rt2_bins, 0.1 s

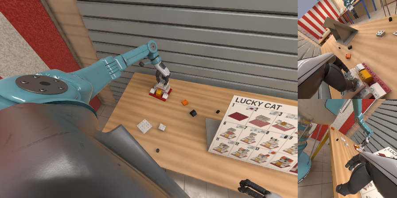R 343 -230 80, 3 17 -98, 17 97 17, 60, tips 15 10 125, 21 84 126, 4 85 125. L 553 360 94, 0 0 -100, -27 96 0, 15, tips 15 -26 124, 15 -66 125, 6 -45 64. Base. Head 45 52. Camera 124 53 587, 44 44 -79, 71 -71 0

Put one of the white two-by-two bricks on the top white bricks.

0 128 128 128 128 128 128 97 128 128 128 128 128 128 128 128 128 128 128 125 128 128 128 255 128 128 128 128 128 128 128 128 127 128 128 128 128 128
